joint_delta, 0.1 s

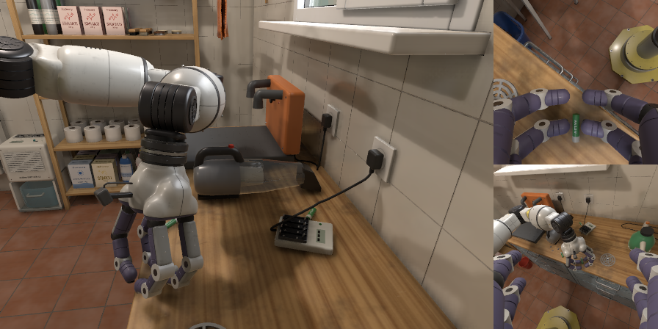R joints 89 24 -44 115 -84 82 -61, 530 66 470, 16 76 -63, 92 -34 -18, 202, tips 29 -117 235, 29 116 235, -29 116 235, -29 -116 235. L joints 68 61 -66 123 -91 80 -131, 577 291 11, 8 -33 -94, -98 16 -14, 20, tips 29 23 210, 29 -23 211, -29 -23 211, -29 22 210. Torso joints 594. Camera 977 36 476, -51 74 -43, 82 58 1

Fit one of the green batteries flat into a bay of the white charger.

R499499499498500500498500r500500500 L490501497498491490496501t500500500i500499500m500499500r500501501
